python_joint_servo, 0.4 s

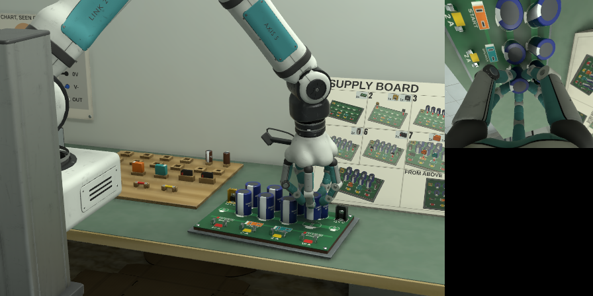R joints 45 36 104 11 33 11, 478 -375 77, 17 -2 -99, 42 -91 8, 28, tips 0 -22 145, 21 -7 146, 13 18 146, -13 18 145, -21 -7 145. Torso joints 702. Base. Camera -863 -684 607, 89 34 -30, 35 -94 -1
arm.servo_j([0.780, 0.628, 1.820, 0.195, 0.570, 0.196])
arm.gripper.move(0.028)
arm.move_thumb(0.000, -0.022, 0.145)
arm.move_index(0.021, -0.007, 0.146)
arm.move_middle(0.013, 0.018, 0.146)
arm.move_ring(-0.013, 0.018, 0.145)
arm.move_little(-0.021, -0.007, 0.145)
torso.move(0.702)
base.move(0.000, 0.000, 0.000)

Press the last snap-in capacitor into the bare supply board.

arm.servo_j([0.771, 0.655, 1.801, 0.160, 0.579, 0.249])
arm.gripper.move(0.013)
arm.move_thumb(0.000, 0.007, 0.127)
arm.move_index(-0.017, 0.008, 0.115)
arm.move_middle(-0.007, -0.017, 0.116)
arm.move_ring(0.010, -0.014, 0.114)
arm.move_little(0.016, 0.004, 0.115)
